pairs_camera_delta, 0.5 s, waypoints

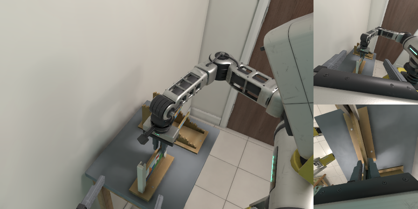R 11 155 882, -2 70 71, -87 -36 33, 21. L -54 171 481, 25 -49 83, 95 27 -13, 110. Base. Camera 1685, 3 -71 -70

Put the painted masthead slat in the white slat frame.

R: position x=+2 y=-70 z=-61 rotation rx=-0.3 ry=-0.1 rz=+0.0 | L: position x=+0 y=+0 z=+0
